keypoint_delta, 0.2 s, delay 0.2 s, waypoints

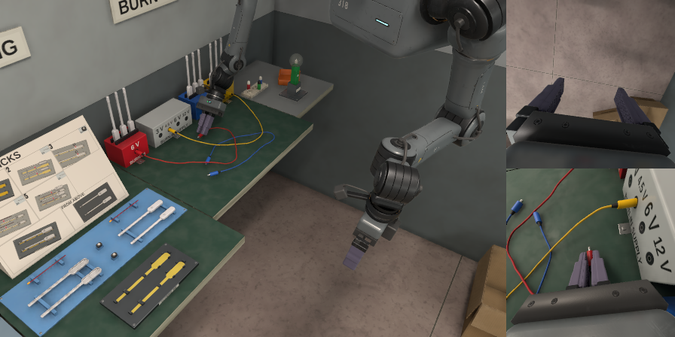R -174 900 1315, -34 75 -58, -86 0 51, 10. L 248 731 621, -14 99 7, 56 2 83, 94. Base. Camera 1719, 1 63 77, 100 -2 0

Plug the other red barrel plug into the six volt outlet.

R505484497481500509500500501 L500500500 B500500500
